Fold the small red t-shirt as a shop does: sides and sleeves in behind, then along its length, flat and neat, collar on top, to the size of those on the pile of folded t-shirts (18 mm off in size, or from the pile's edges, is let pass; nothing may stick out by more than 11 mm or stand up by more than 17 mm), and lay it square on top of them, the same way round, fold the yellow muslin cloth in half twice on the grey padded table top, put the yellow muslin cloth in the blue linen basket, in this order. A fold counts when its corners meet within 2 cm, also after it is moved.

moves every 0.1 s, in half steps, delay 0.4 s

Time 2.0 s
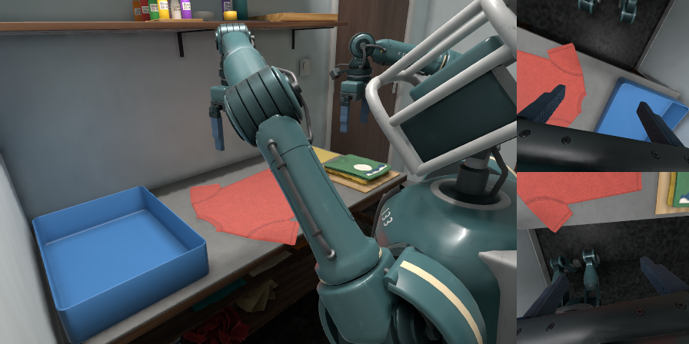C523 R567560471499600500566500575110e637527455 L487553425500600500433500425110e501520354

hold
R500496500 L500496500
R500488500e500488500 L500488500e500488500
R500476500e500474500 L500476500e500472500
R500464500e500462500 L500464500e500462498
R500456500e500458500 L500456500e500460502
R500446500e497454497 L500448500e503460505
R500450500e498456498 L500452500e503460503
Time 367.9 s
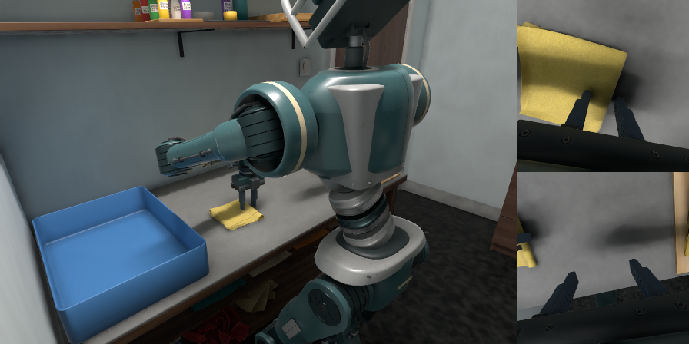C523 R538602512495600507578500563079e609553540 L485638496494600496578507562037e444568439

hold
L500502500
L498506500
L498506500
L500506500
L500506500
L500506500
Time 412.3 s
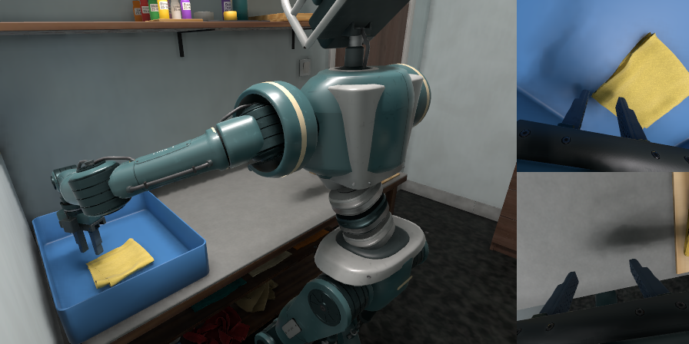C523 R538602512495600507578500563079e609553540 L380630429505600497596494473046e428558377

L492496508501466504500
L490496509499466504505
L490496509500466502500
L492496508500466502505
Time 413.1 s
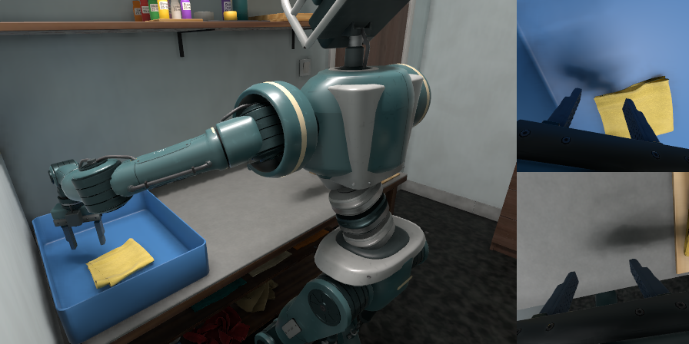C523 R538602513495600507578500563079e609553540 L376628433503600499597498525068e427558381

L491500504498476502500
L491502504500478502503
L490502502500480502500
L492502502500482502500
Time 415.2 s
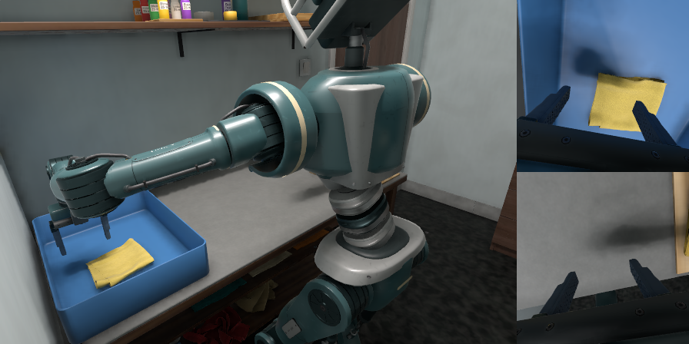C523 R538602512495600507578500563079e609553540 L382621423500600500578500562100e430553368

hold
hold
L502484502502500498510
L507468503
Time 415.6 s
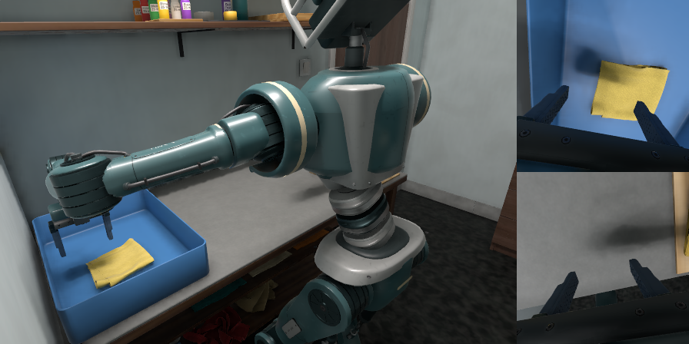C523 R538602512495600507578500563079e609553540 L385619419500600500578500563100e432549362

L511458504
L515454505
L520448506
L528446508
L538444512
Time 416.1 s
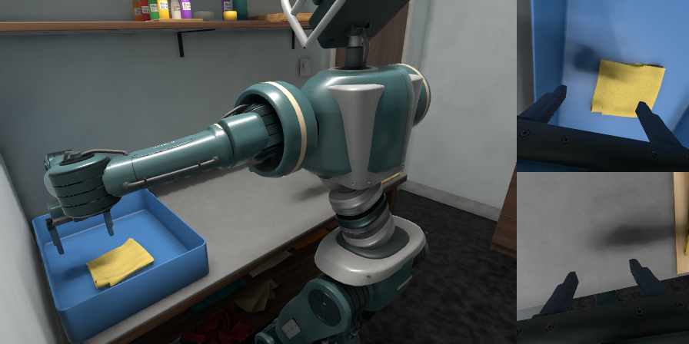C523 R538602512495600507578500563079e609553540 L385615419501600500578499562110e432548361

L546446514
L553448519
L560454521
L565460526
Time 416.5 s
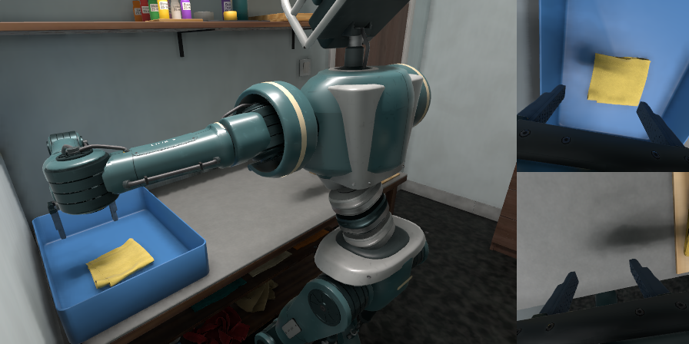C523 R538602512495600507578500563079e609553540 L390604421501600501578499562110e433545359

L570468529
L573474533
L575478534
L575486534
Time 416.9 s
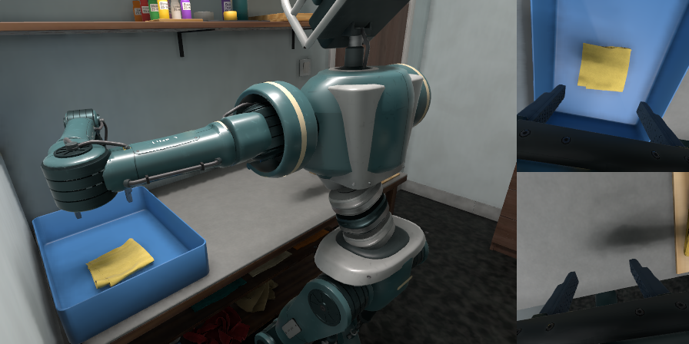C523 R538602512495600507578500563079e609553540 L402593424500600500578500562110e434543356

L574494535
L569498533e486508528
L567500532e486506528
L562500529
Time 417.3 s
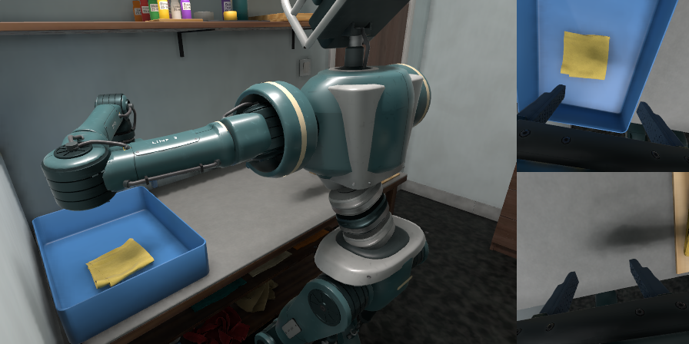C523 R538602512495600507578500563079e609553540 L418587431500600500578500562110e433543358

L560500529
L553500527502500500500
L549500524
L540500522
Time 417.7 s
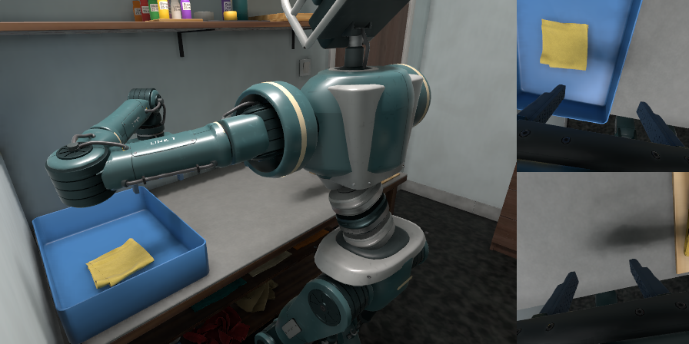C523 R538602512495600507578500563079e609553540 L433586438500600500578500562110e430545364

L533500517500500498500
L519500510
hold
hold
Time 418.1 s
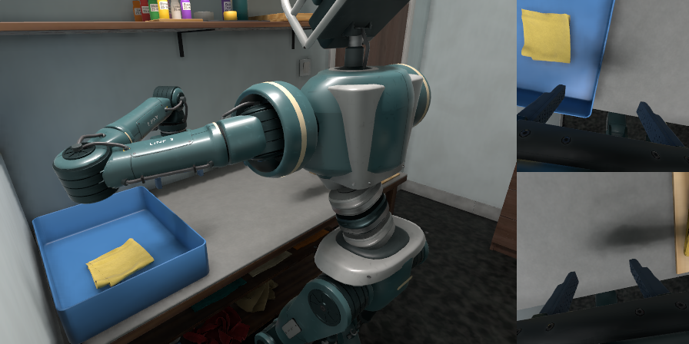C523 R538602512495600507578500563079e609553540 L445586444500600500578500562110e427548373

hold
hold
hold
hold
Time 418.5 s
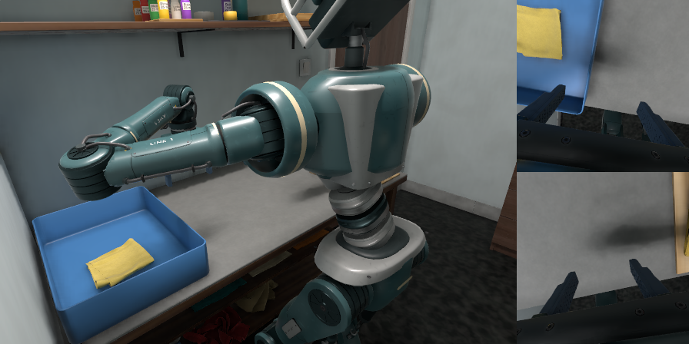C523 R538602512495600507578500563079e609553540 L450586446500600500578500562110e426549377

hold
hold
hold
hold
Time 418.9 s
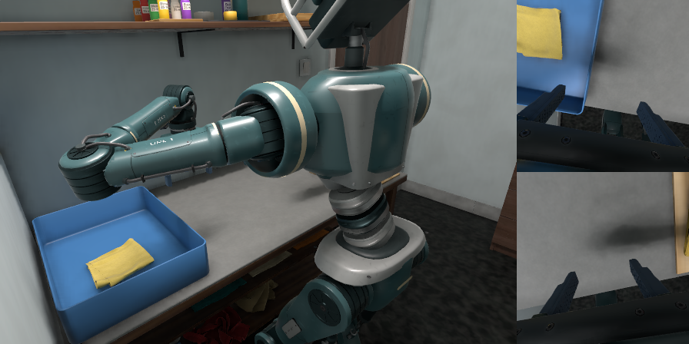C523 R538602512495600507578500563079e609553540 L450586446501600500578499562110e426549377

hold
hold
hold
hold
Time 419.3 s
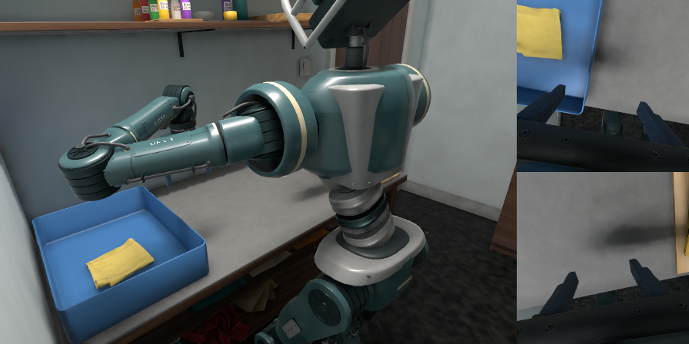C523 R538602512495600507578500563079e609553540 L450586446501600500578499562110e426549377

done
